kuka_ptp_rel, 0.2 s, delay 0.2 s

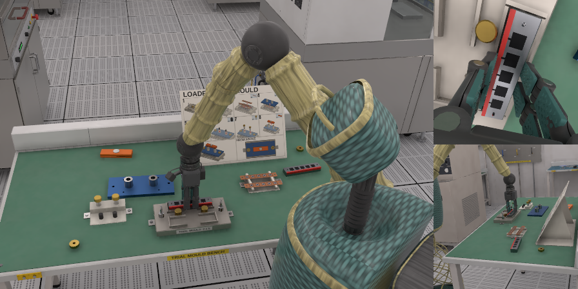R joints 142 -10 4 113 12 -28 -56, 674 -129 55, 0 0 -100, 82 -58 0, 34. Torso joints 615. Base. Camera -223 731 1122, 56 -61 -56, -73 -69 3

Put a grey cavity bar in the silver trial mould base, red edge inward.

PTP_REL {A1 -0.22, A2 0.13, A3 0.06, A4 0.07, A5 0.02, A6 0.73, A7 -0.08}
GRIP(52.0)
